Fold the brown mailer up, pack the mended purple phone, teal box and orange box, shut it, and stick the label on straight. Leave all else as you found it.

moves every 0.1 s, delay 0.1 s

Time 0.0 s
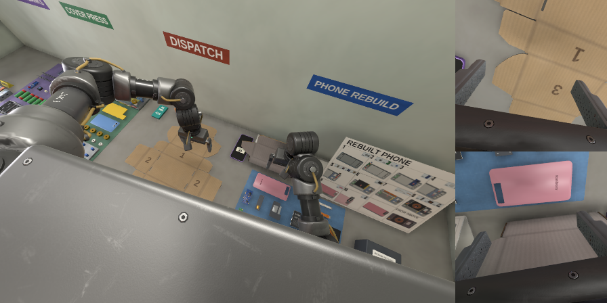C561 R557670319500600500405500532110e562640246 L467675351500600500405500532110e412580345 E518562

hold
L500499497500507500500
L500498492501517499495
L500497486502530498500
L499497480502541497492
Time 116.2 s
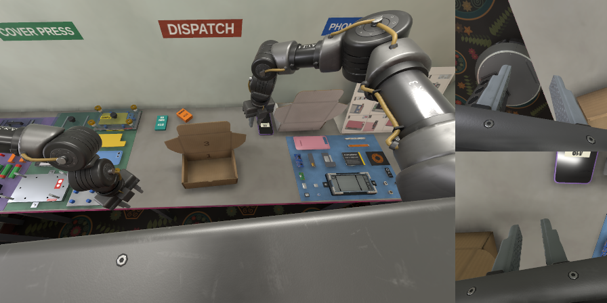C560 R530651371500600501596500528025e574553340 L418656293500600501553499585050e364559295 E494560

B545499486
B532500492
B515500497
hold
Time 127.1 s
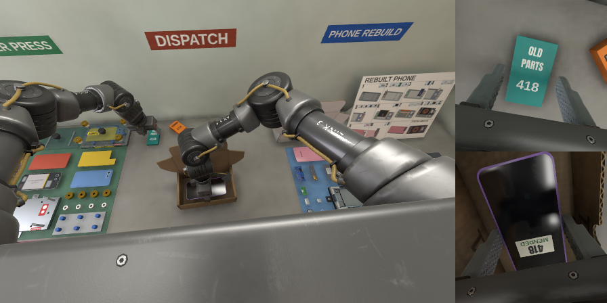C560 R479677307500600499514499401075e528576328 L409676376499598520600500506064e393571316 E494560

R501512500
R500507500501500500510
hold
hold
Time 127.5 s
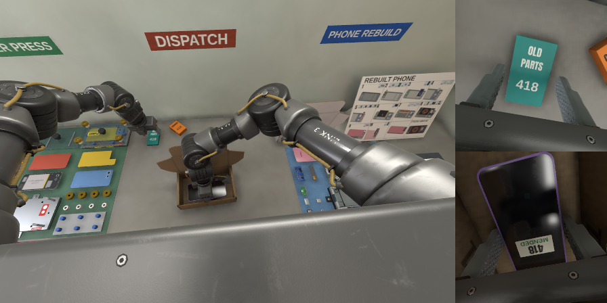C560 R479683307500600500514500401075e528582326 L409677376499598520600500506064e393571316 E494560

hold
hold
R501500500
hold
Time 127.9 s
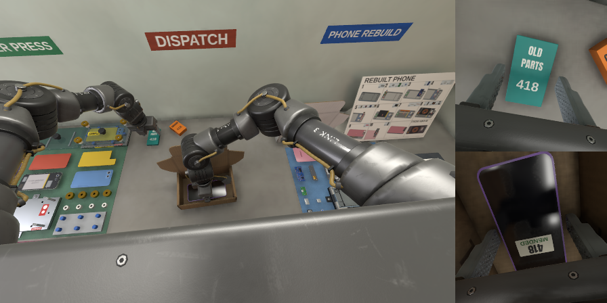C560 R479683307500600500514500401085e528583326 L409677376499598520600500506064e393571316 E494560

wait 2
L500501500
L500503500
L501506500
L501507500
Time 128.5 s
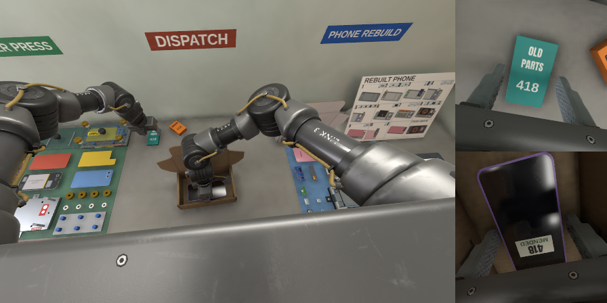C560 R480683307500600500514500401085e528583326 L409677376499598520600500506064e394571316 E494560

L501507499
L500506499
L500506500
L500506500
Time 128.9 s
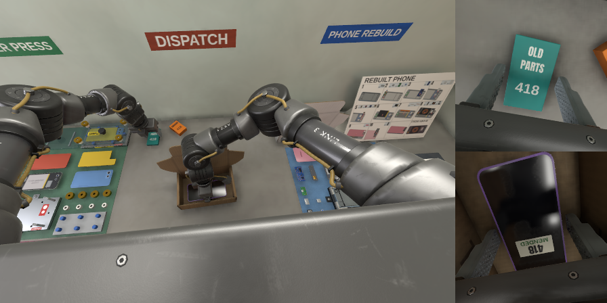C560 R480683307500600500514500401085e528583326 L409680376499598520600500506064e395573316 E494560

L501506500
L501506500
L500505500
hold
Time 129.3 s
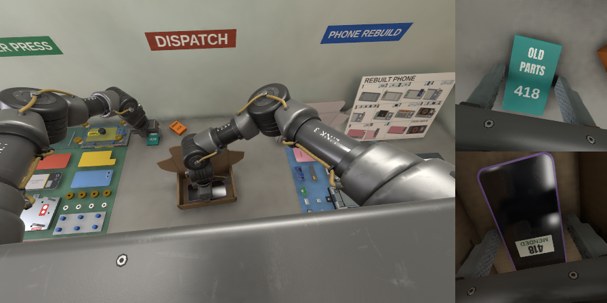C560 R480683307500600500514500401085e528583326 L409682376499598520600500506064e396575316 E494560

hold
L500499500501500500497
L500499500501500500496
hold
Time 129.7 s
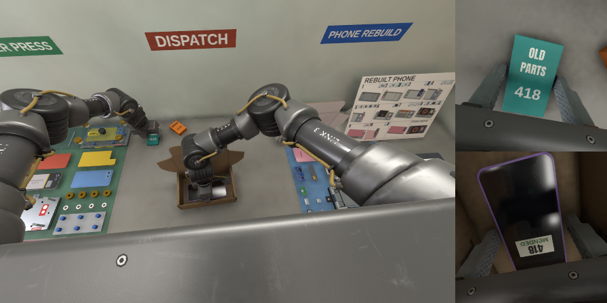C560 R480683307500600500514500401085e528583326 L409683376499598521600500506060e396576316 E494560

L500500500500500500497
hold
L501500500500500500497
hold
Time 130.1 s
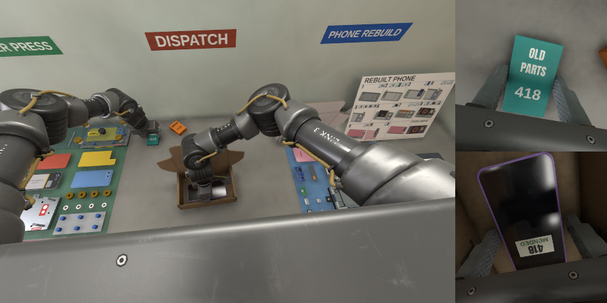C560 R480683307500600500514500401085e528583326 L409683376499598521600500506055e396576315 E494560

L501500500500500500497
L500500500
hold
L500500500500500500496
L500500500500499500509
hold
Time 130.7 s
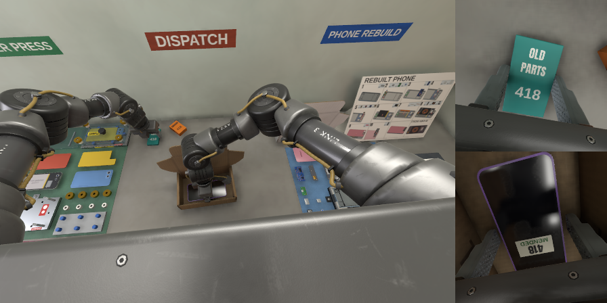C560 R480683307500600500514500401085e528583326 L409683377499598521600500506053e396576316 E494560

hold
L500500499
hold
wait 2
R500485498 L500485500
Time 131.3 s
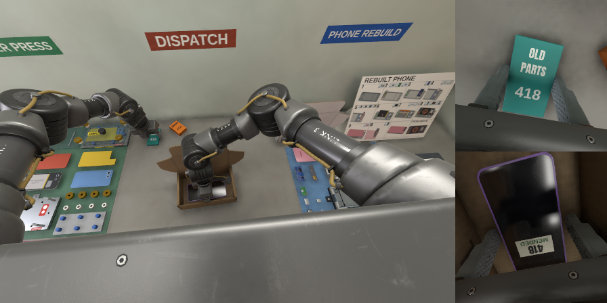C560 R480683307500600500514500401085e528583326 L409683376499598521600500507054e396576315 E494560

R501469497 L500468500
R505450496 L500448497500499500500
R513443495e511458517 L499441487499496500500
R531448498e521452520 L498449467499490500500
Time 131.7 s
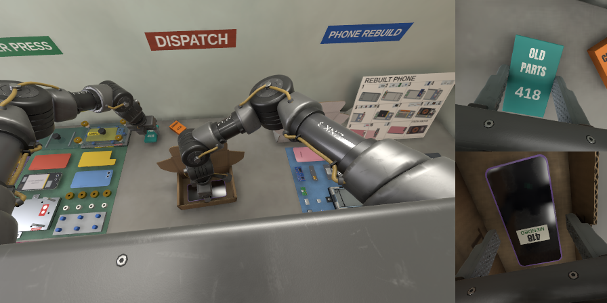C560 R480673306500600500514500401085e529577329 L409673376499598521600500507054e391568315 E494560

R550463501500500500497e537460521 L496468446499483500500
R565481503499498500496e553477519 L495487431499479500500
R571492504499494500500e561486516 L495494427500477500500
R573498506499485499500e565491512 L495498425499476500500
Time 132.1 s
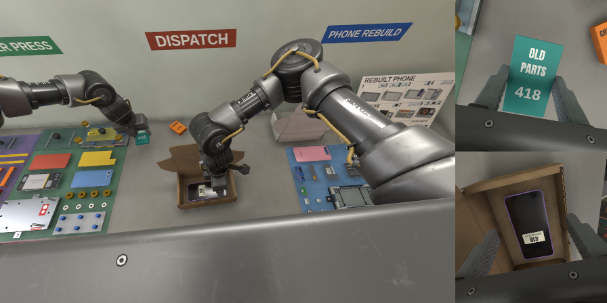C560 R496657307500600501515501401085e542562336 L408658359495598520597500525054e376558307 E494560

R573499506500475499497 L496499425499475500500e476500477
R571499507500466500500 L498500425499471500500e485502484
R570500507500461500497 L503500425499465500500e493503493
R558500506500465500500 L509500429499460500500
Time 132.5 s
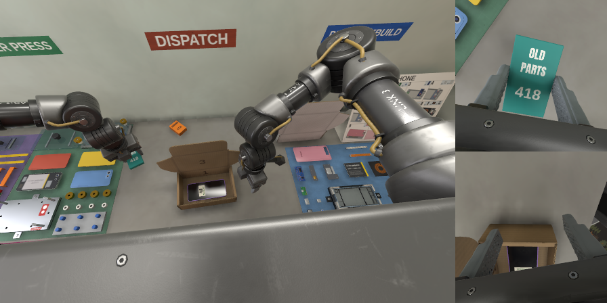C560 R524656309500600500543500410078e568559339 L406657331489598518583500555054e366557298 E494560

R546500504500472499497 L514500432499456500500e517505516
R526500502500483499500 L521501438499454501500e533500533
R511500502500492499497 L527501443499454501500e552495545
R501500501500498500500 L540500459499461501500e567498550
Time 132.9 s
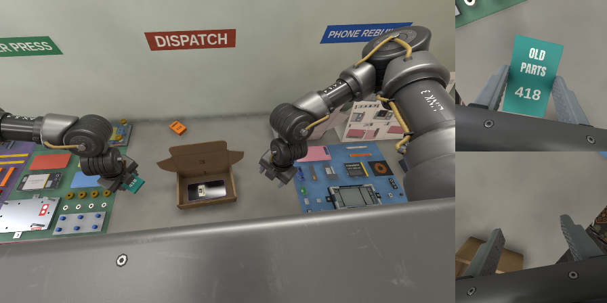C560 R542656310500600500573500432072e588558337 L410657306482598509542499591054e370559303 E494560

R500500501500500500497 L556500479499472501500e581502549
L569499496499482500500e591494545
R501500500500500500497 L574499504499487500500e591492535
L573499507500489500500e582496523
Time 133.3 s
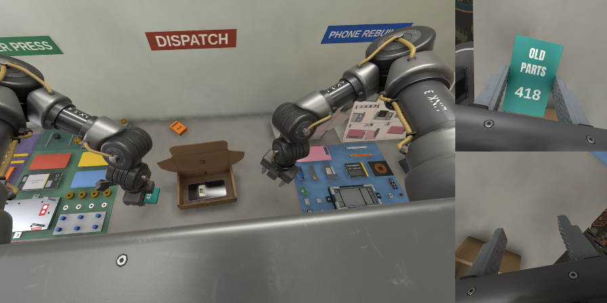C560 R542656310500600500575500433066e589558336 L430657295479598501503500600054e400558321 E494560

R500500499500500500497 L573500508500489500500e573501514
L572501509500491499500e566501508
R499500500500500500497 L572501512500494499500e568495503
R500500500 L565501512500497499500e561489500
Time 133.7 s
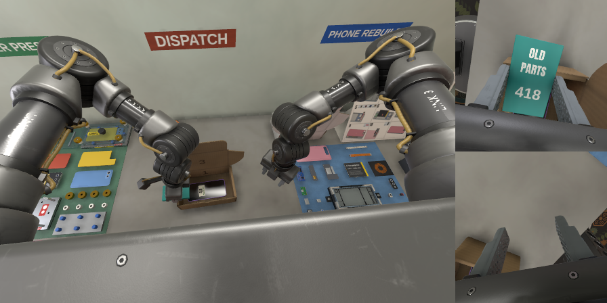C560 R542656310500600500575500433060e589558336 L457657298479598497489500599054e429557327 E494560

R501500500500500500497 L553502511e550492497
L534502507
R499499500500500500497 L515500504
hold
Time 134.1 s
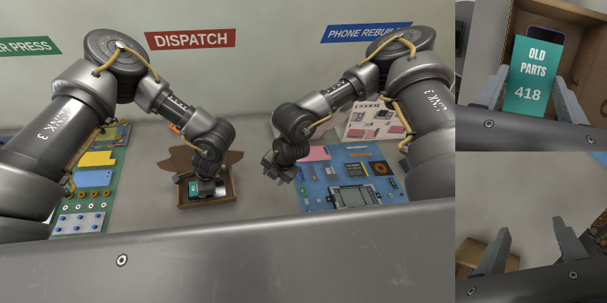C560 R542656310500600500575500433054e588558336 L478658302479598497486500599054e448555327 E494560

hold
hold
hold
hold
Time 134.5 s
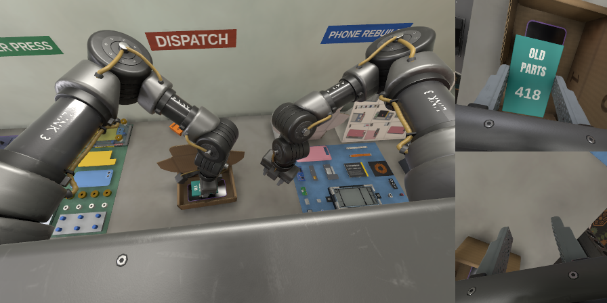C560 R542656310500600500575500433051e589558336 L479658302480598497486500599054e450555327 E494560

L500500500
R500500500 L500500500
hold
hold
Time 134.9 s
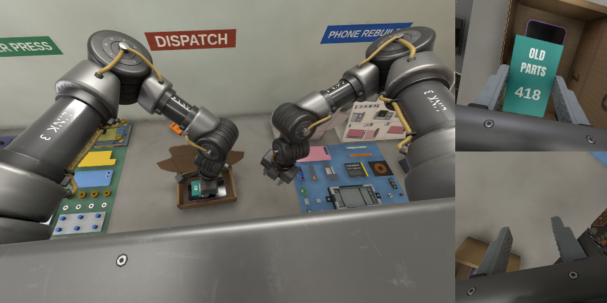C560 R542656310500600500575500433051e589558336 L479658302480598497486500599054e449555327 E494560

L500506502
L500514505
L499524507
L499530507
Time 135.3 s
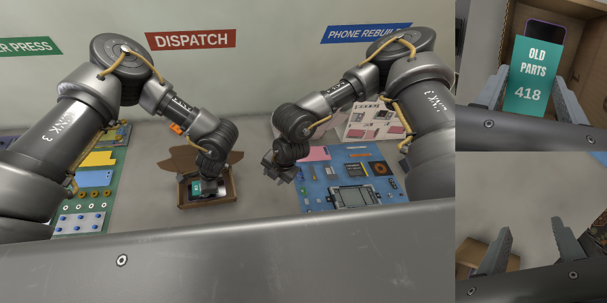C560 R542657310500600500575500433051e589558336 L479660303480598497486500599054e449557327 E494560

L499534505
L500534502e495535495
L500528500e495533494
L499522499
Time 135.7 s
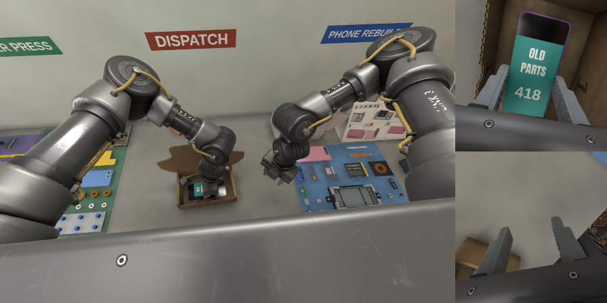C560 R542657310500600500575500433051e589558336 L479673305480598497486501599054e449567325 E494560

L499514500
L500510500500500500510
hold
hold
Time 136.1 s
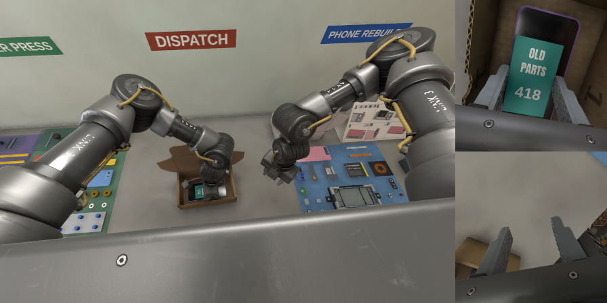C560 R542657310500600500575500433051e589558336 L479680305480598497486500599054e448574324 E494560

L500500500
hold
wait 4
R499499500
hold
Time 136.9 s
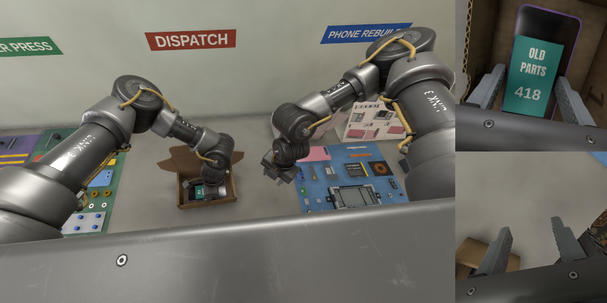C560 R542657310500600500575500433051e589558336 L479680305480598497486501599064e448575323 E494560

hold
hold
L500485498
L499469497
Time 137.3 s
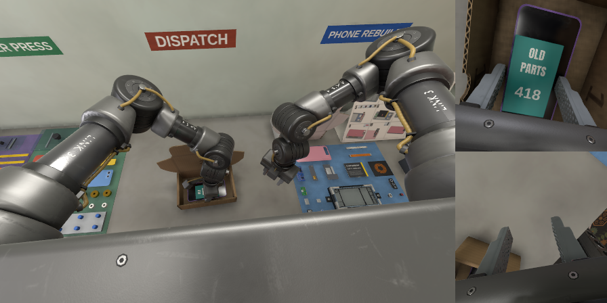C560 R542656310500600500575500433051e589558336 L479680305480598497486501599064e448575324 E494560

L493450495501501500500
L481445492501503501500e487457509
L460456489501507502500e475460508
L442476488500510503497e471466505
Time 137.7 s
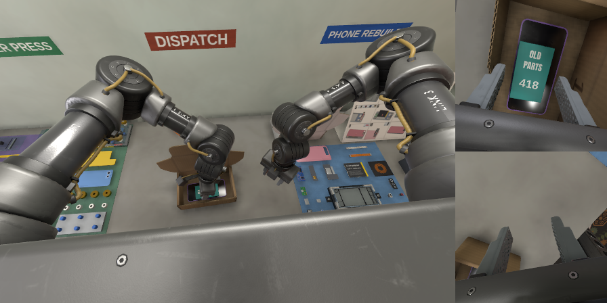C560 R542656310500600500575500433051e589558336 L476664304480598498488499599064e445563326 E494560

L428491488500512504500e462478503
L425497489500512504496e456489500
L426500488500512503500e447498497
R500500500 L427501488500512503500
